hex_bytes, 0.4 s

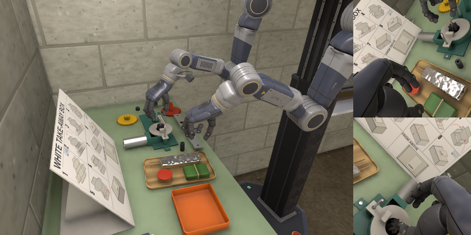R -69 482 836, 0 100 0, -84 0 -54, 37, tips 14 21 125, 24 72 126, 7 73 126, -10 40 66, -22 39 60. L 74 438 630, 0 100 0, 97 0 -26, 28, tips 15 -25 124, 24 -68 126, 7 -68 125, -10 -40 66, -22 -40 59. Base. Camera 601, 0 51 86, 100 -1 0

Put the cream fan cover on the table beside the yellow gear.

9187B88017FF7FE8349D58008008008008008008008008008008008008008008007FE804800800800800B4E800800800800800800800800800800800800800800800800800800
